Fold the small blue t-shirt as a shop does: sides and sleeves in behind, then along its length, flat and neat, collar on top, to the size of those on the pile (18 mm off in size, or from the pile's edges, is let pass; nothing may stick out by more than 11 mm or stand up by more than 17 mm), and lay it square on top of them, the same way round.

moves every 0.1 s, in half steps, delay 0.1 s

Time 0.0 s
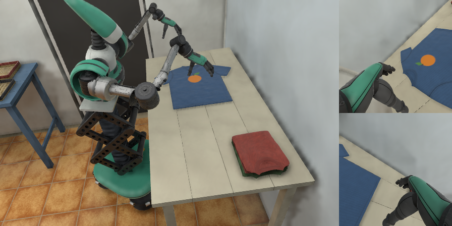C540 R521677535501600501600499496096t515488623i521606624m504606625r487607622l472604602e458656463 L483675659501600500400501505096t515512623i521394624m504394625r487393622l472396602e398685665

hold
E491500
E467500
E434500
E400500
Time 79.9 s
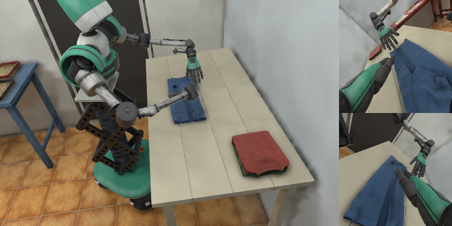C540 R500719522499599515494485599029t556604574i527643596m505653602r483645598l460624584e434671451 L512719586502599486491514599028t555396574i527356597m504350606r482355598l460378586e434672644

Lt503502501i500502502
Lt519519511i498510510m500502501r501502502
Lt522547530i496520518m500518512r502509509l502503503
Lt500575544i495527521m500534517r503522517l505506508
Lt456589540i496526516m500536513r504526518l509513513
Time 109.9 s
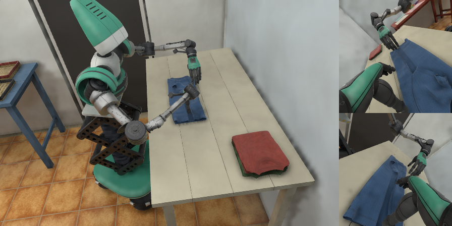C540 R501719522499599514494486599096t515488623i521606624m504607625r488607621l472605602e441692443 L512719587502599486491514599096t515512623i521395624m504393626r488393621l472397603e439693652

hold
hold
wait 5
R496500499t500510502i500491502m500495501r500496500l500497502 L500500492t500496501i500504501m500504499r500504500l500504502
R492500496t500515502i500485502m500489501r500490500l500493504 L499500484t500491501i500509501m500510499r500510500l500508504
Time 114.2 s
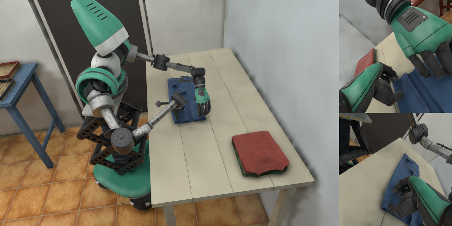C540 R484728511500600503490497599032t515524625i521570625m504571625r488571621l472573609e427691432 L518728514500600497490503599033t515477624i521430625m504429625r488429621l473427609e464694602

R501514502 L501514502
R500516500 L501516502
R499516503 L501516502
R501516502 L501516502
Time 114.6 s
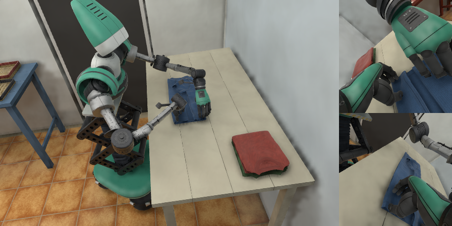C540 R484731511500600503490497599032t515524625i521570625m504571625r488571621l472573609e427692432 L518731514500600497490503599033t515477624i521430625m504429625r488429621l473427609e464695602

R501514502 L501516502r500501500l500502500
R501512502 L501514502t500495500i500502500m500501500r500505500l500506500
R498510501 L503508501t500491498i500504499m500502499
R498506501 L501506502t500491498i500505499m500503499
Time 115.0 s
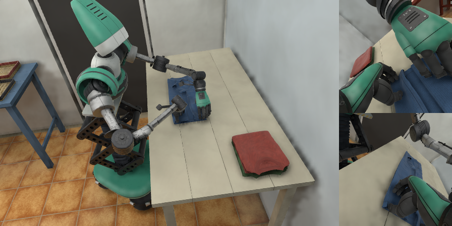C540 R484734512500600503490497599032t516523625i521570625m504571625r488571621l472573609e427693433 L518734515500600497490503599030t515475624i521430625m504430625r488432622l473430609e463696602

Lt500495499i500503500r500502500l500502500
Lt500500501i499500500
Rt500500499 Lt500502501m500500501r500502500
Lt500502501l500502500
Lt500503501i500500501
Lr500501500
R500506500t500502500i500499500r500496500l500495500 L501506502m500501500r500501500l500501500
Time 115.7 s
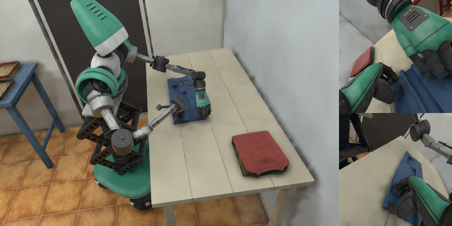C540 R484734512500600503490497599032t515523624i521570625m504571625r488571621l472573609e427693433 L518734515500600497490503599023t515471624i521433625m504432625r488436621l472435609e463696602

Rt501506500i500497500m500498500r500495500 L501508502r500502500l500501500
R500506500t501511498i500495499m500497499
Ri500495499l500498500 Ll500501500
Rt500505499m500498500r500498500l500497500
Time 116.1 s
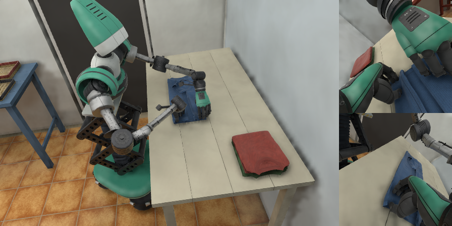C540 R484734511500600503490497599023t515529623i521566625m504569624r488566621l472568609e427693433 L518734515500600497490503599023t515471624i521433625m504433625r488438621l472436609e463696602

Rt500499501i500499500r500498500
Rt500497502r500498500
Rt500499501i500499500m500499500r500498500l500498500 Lt500499500i500501500m500502500
Rt501509498i500493499m500496500r500498500 L501508504t501490498i500506499m500504500
R501506502t502520493i500487497m500493498r500498500l500498500 Lt502480493i500512496m500507498
R501506504t503524490i499485495m500492497r500498500 L502508506t503472489i500516495m500509497r500501500l500501500
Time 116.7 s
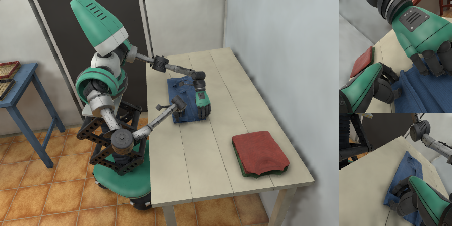C540 R484734512500600503490497599017t515533623i521564625m504566625r488563621l472565609e427693433 L518734515500600497490503599020t515469624i521435625m504434625r488438621l472436609e463696602

R501504504t502519492i499487496m500493498r500497500l500497500 L500506506m500508498r500502500l500502500
R501502504 L500502506t501486494l500502500
R499502504t502516493m501495499r500497500l501497500 L500504506t502486494i499512496m500505499r500503500l500503500
R499502504t502517492i500487495m501494498r500497500l501497500 L499504504i499513496r500503500l500503500
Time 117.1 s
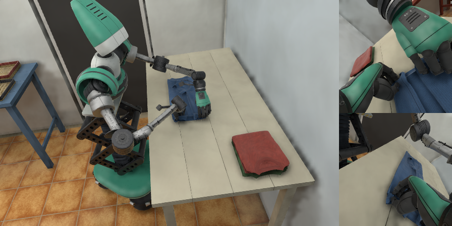C540 R484734512500600503490497599002t516543620i520559624m504560623r488560621l472562609e427694433 L518734516500600497490503599000t517454619i521441624m504442623r488440621l472438609e463697603

R499502504t502518492i500486495m500494498 L499504504t502486494i499514496m500505499r500503500l500503500
R499502504m500494498r500498500l500498500 L500504506t502485493r500503500l500503500
R499502504t502518492i499485495m500493498r500498500l500498500 L500504506t502484493i499515495m501505499r500503500
Lt502483492i499516494m501506498r500503500l501503500
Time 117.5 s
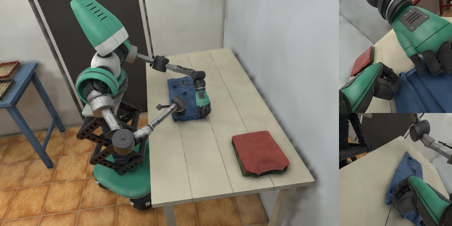C540 R484734513500600503490497599001t517543621i521559624m504560624r488557622l473559609e427694433 L518734516500600497490503599000t517454620i521441625m504444624r488444621l472442609e463697603

Rt502519491i499485494r500498500
Rt502520491i499484494m500493498l500498500 Lt502482491i499517494m500506498r500502500
Ll500501500
Rr500499500
Rt502521490i499483494m501492497r500498500l500499500 Lt502481490i498517493m500506497r500501500l500501500
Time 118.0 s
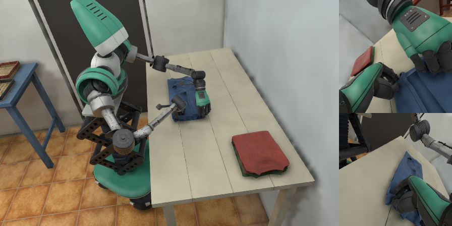C540 R484734514500600503490497599001t517543621i521558625m503558625r488555622l473556609e427694434 L518734516500600496490504599000t517454621i522442625m504445624r488447622l473445609e463697604

Lm500507497l500501500
Rt502522490m501492497l500499500
Ri498483493m500492497r500498500l500499500 Ll500501500
Rt502523489m500491497l500499500
Ri498482493l500499500 Lt502480490
Rm501491496l500499500
Rt502524489r500499500l500499500 Li498518493r500501500
R500502500m501491496r500498500 L499504504
R500498500i497482492l500499500 L499498504
R499490503i497481492e506490498 L501492504503500501500
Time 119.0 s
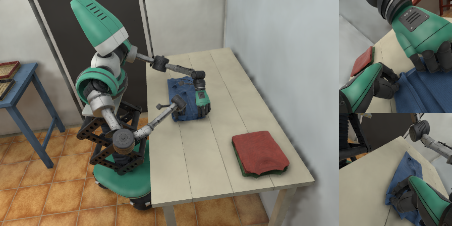C540 R484734514500600503490497599000t517543622i523558626m504557625r488552622l472553609e428694434 L518734517500600497490503599000t516454621i521442626m503446624r488449622l472447609e463697604

R499480503498500501500t502524488m500490496r500499499 L501482504
R499472504 L499474504
R498470507t503525488 L498470507
R498470507i500480492r500499500l500499500 L498470507502500499500
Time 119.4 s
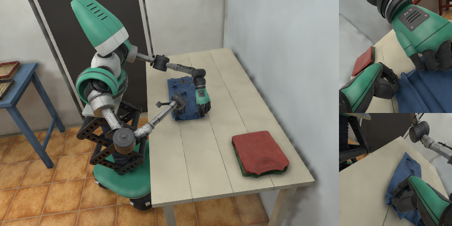C540 R484731514500600503490497600000t516543622i520558626m503557626r488550622l472552609e429692433 L518731517500600498490502600000t516454621i521442626m503446624r488449622l472447609e464696604

R500470508498500501500 L498470507
R500472508m501490495 L500470506
R499472511498500501500r500499500 L500470508
R497470511 L499470511503500501500e507482510
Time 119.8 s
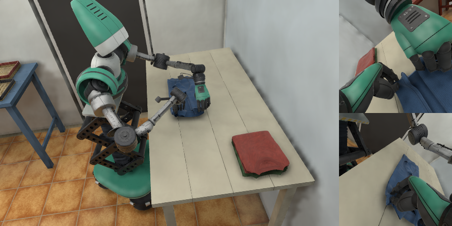C540 R484724516500600502490498600000t517544623i524557626m503556626r488550622l472552609e431691434 L518725519500600498490502600000t516454621i521442626m503446624r488449622l472447609e464693605

R498470513 L498472513e507482510
R499474511 L498476513
R499482509498500501500 L499480509
R498488507 L499488504
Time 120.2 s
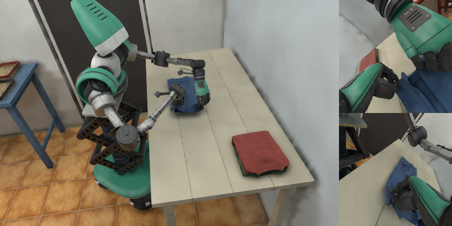C540 R484719518500600501490499600000t517544623i525557626m503556626r488549622l472551609e433690435 L518719521500600499490500600000t516454621i521442626m503446624r488449622l472447609e466690607

hold
hold
hold
hold
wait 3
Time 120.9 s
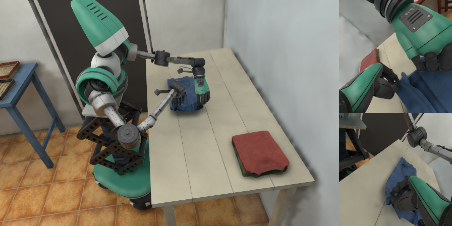C540 R483717519499600500490500600000t517543623i525557626m503556626r488549622l472551609e434689436 L518717522499600500490500600000t516454621i521442626m503446624r488449622l472447609e466690608

hold
R500496500 L499496503
R499494503 L499492504
R498488507 L500488508
R499482511 L500482513
R500476515 L499476517
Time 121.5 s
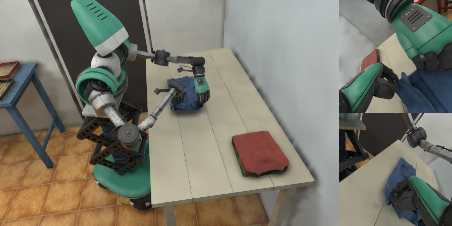C540 R483715520499600500490500600000t517543623i525557626m503556626r488549622l472551609e436689436 L517715523499600499490500600000t516454621i521442626m503446624r488449622l472447609e466689609

R499472517 L498472520
R496468522 L497468524
R497466524 L498466526498500501500
R498466526 L497466530
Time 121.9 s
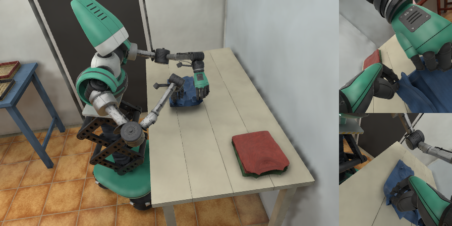C540 R483710524499600500490500600000t517543623i525557626m503556626r488549622l472551609e438688438 L517710528500600499490501600000t516454621i521442626m503446624r488449622l472447609e466688611

R497466530 L497466532
R496466533 L497466537498500501500
R496468535499500498500 L497468537
R497468537 L497470539498500501500
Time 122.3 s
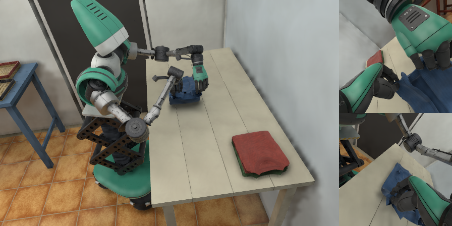C540 R482703530500600500490500600000t517543623i525557626m503556626r488549622l472551609e443687442 L517703534500600498490502599000t516454621i521442626m503446624r488449622l472447609e466686616

R495468539 L495468539497500499500
R494470542498500501500 L496470541497500499500
R495474544 L494474542498500501500
R495478544498500501500 L495478544496500501500
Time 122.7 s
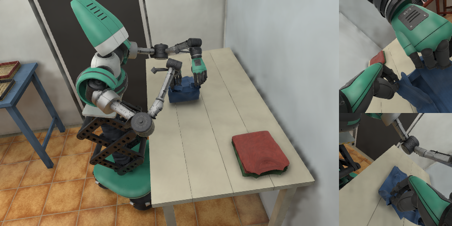C540 R482696538500600499490501600000t517543623i525557626m503556626r488549622l472551609e449684448 L516697543500600496490504599000t516454621i521442626m503446624r488449622l472447609e464685622

R495482544497500499500e527482532 L495482544
R495484545 L495484545498500501500
R493486546 L495486545498502501500
R494488548498500501500 L496490547496500499500e484496536
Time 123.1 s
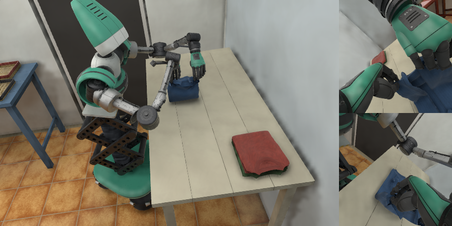C540 R481693547500600498490502599000t517543623i525557626m503556626r488549622l472551609e455681455 L515693552500600494490506599000t516454621i521442626m503446624r488449622l472447609e462685628

R496490547 L494492548
R495494550 L495492550498500501500
R495496550499500498500 L495494550496500501500
R494498548497500499500 L496498547
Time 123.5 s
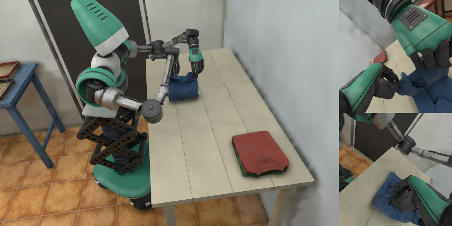C540 R480691559500600496490504599000t517543623i525557626m503556626r488549622l472551609e461679466 L514691563500600491490509599000t516454621i521442626m503446624r488449622l472447609e457685637

R494500548 L497500549497500499500
R496502547 L495504550498500501500
R494506548497500499500 L495506550496500501500
R494510548 L494510548
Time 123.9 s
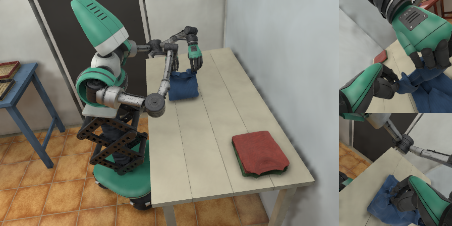C540 R479692568500600495490505599000t517543623i525557626m503556626r488549622l472551609e463678473 L513692572500599489490511599000t516454621i521442626m503446624r488449622l472447609e454686642

R494512548 L496510547497500499500
R495512545 L495514545497500499500
R497514543497500499500 L495514545496500499500
R495518544i495481492 L495518544
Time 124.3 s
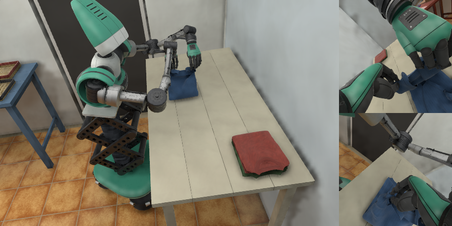C540 R478694577501600494490506599000t517543623i525557626m503556626r488549622l472551609e465677481 L512694582501599487490513599000t516454621i521442626m503446624r488449622l472447609e449687648

R495520544 L495522544498500501500
R494526542 L496526541498500501500
R495528539500500500500i500480492e499500532 L496528541
R497530537497500499500t504525488 L495530539498500501500
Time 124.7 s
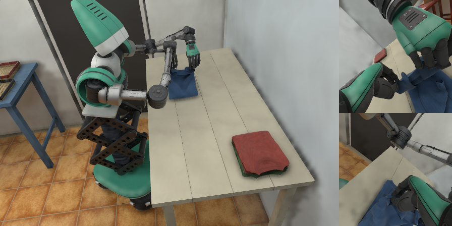C540 R477699586501600493490508599000t515544622i520558626m503556625r488549622l472551609e465678489 L511699591501599485490515598000t516454621i521442626m503446624r488449622l472447609e443688652

R497530537l500499500 L495532537496500499500
R494534535m502490496 L496534533
R496534533498502501500t503525487r500499500e501496523 L497534532498500501500
R497538530e502484520 L497536530496500501500
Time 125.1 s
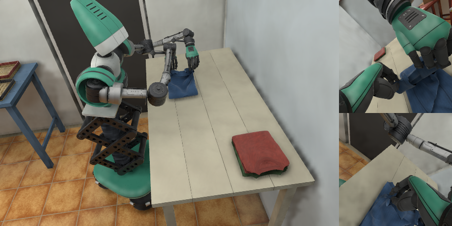C540 R476706594501600491490509599000t516544623i527555626m504556626r488549622l472551609e464678495 L510706598501598483490517598000t516454621i521442626m503446624r488449622l472447609e437690656

R498538528497500499500e503480518 L497540530
R498538526m500489495e501482516 L496540528497500499500
R497540524e501484516 L495542525497500499500
R498538521500500500500e501484516 L498538521496500499500
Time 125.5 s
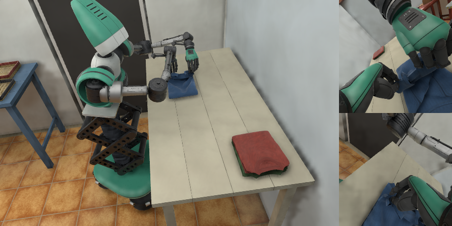C540 R476714600501599489490511599000t516544623i527555626m504556626r488548622l472550609e465675499 L510714604501598480491520598000t516454621i521442626m503446624r488449622l472447609e433691658

R497538518498500501500t503526487e501484516 L498538520
R498534515497500499500e499484517 L498534515496500499500
R500530513e498492515 L498530513
R497526509i493482492 L497526509497500499500
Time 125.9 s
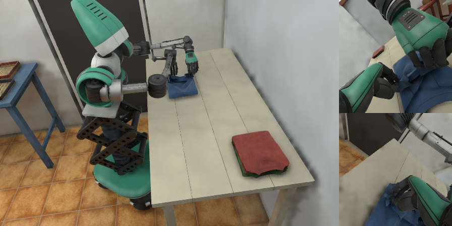C540 R476722604501599487490513599000t516544623i527555626m503556626r488548622l472550609e465671503 L510722608502597477490523597000t516454621i521442626m503446624r488449622l472447609e430693659

R498522507498500501500 L498522507
R499514504 L499514504
R499508503t505525487i497480492 L499510503498500501500
R498504501
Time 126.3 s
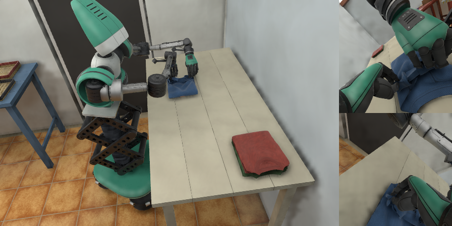C540 R475726605501599487490514599000t513544623i521556626m503556626r488548622l472550609e464672505 L509726609502597476491524597000t516454621i521442626m503446624r488449622l472447609e429694659

Ri500480491 L500500500
Rt507526487r500499500l501499500
hold
hold
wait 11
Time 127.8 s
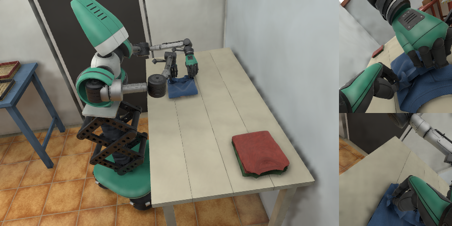C540 R475727605501599487490513599000t512544623i517556626m503556626r487548622l473550609e464673505 L509727610502597476491524596000t516454621i521442626m503446624r488449622l472447609e429695659

hold
R501504502 L501502502
R499508504 L501506504
R499510504 L501510504
R499510504 L500510506
R499510504 L500510506
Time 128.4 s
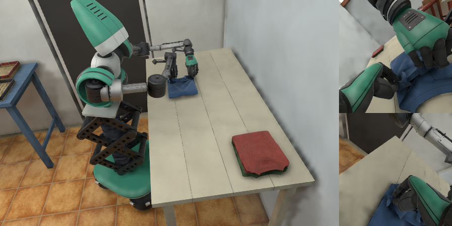C540 R475728606501599487490513599000t512544623i517556626m503556626r487548622l473550609e464674506 L509728610502597476491525596000t516454621i521442626m503446624r488449622l472447609e429695658

R499510504 L501508504
L501506502
hold
R500500500
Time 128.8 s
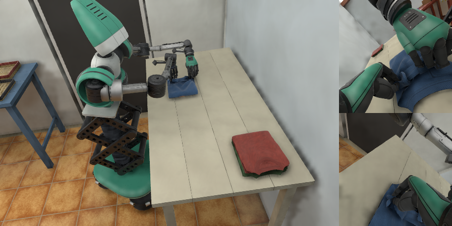C540 R475730606501599487490514599000t512544623i517556626m503556626r487548622l473550609e464674507 L510729611502597475491525596000t516454621i521442626m503446624r488449622l472447609e429695658

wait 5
L500498500
Rt506518492i503485494m502494496r499505500l498505501 L501498502502500499500t502488494i499512495m501501499r499496501l499496501
R499500503502500499500t504496500i503503499m501507499r500512501l497515502 L499498503t500508501i500498499m501490501r499486501l498487501
R500500506t503477502i503516499m501516499r499522500l499525500 L499498504504500501500t499525504i500485500m501485501r500481500l500479500
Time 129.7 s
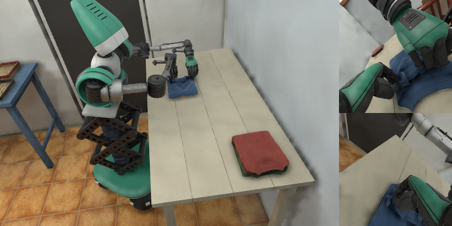C540 R475730607501599487490513599000t513544623i520557626m503557626r487550622l472552610e464674507 L510729611502597476491524597000t516454621i521441626m504445624r487447622l472444610e428695658

R500498506504500501500t502473502i500516500m501514499r500522500l501519500 L500498506504500501500t499529504i500483500m500481501r501479500l499482500
R499498509t501474501i500518500m500513500r501515499 L500496508504500501500i500485500r501487499l501489499
R499498509t500488500i500508500r501508499l502506499 L499496509504500501500t500509500i500494500l501494499
R499498509502500499500t500498500i500503500m500503500 L499496509504500501500
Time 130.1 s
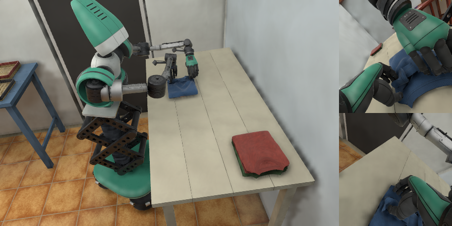C540 R475730608501599489490511599043t515517624i521576626m504574625r487574622l472574610e463675507 L510729613501598479491521597041t515481625i521425625m504426625r488424622l471424610e429695659

R497498511504500501500i500499500 L499498509
R497498511504500501500t500503500 L499500511504500501500
R498498513504500501500 L498500513506500500500
R500500513504500501500 L498500513508500500500
